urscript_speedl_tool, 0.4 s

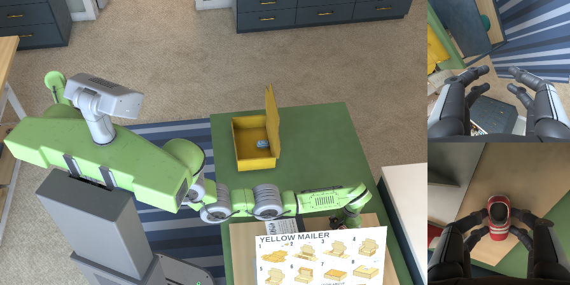R 415 1517 779, 0 100 0, -59 0 81, 34, tips 19 -24 147, 18 26 147, -18 26 147, -18 -26 147. L -562 1399 1333, 57 82 7, -80 53 29, 33, tips 18 24 146, 18 -24 147, -18 -24 146, -18 24 146. Base. Camera 2350, -4 78 63, 100 5 0

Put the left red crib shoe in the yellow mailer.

speedl(in_tool([-0.002, 0.001, -0.018, 0.00, 0.00, 0.00]), a=5) # right
rq_move(223) # right
set_thumb([0.000, 0.020, -0.009]) # right
set_index([0.000, -0.031, -0.012]) # right
set_middle([0.000, -0.031, -0.012]) # right
set_ring([0.000, 0.031, -0.012]) # right
speedl(in_tool([0.000, 0.000, 0.000, 0.00, 0.00, 0.00]), a=5) # left
rq_move(190) # left
set_thumb([0.000, 0.000, 0.000]) # left
set_index([0.000, 0.000, 0.000]) # left
set_middle([0.000, 0.000, 0.000]) # left
set_ring([0.000, 0.000, 0.000]) # left
set_base([0.000, 0.000, 0.000])
